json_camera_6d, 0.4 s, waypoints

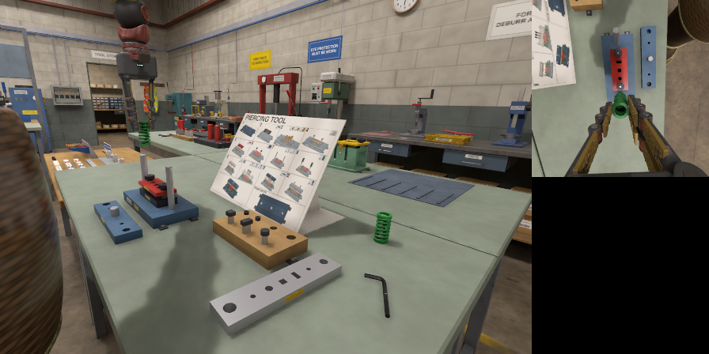R -352 -157 765, -1 97 25, -77 15 -62, 30. Base. Camera 1178, 2 -96 -26
{"arm": {"position": [-0.352, -0.157, 0.765], "rotation": [0.638, 0.203, -0.743, -0.770, 0.153, -0.620], "gripper": 0.030}, "base": [0.000, 0.000, 0.000]}

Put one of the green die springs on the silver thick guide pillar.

{"arm": {"position": [-0.375, -0.137, 0.794], "rotation": [0.655, 0.213, -0.725, -0.755, 0.164, -0.634], "gripper": 0.020}, "base": [0.000, 0.000, 0.000]}
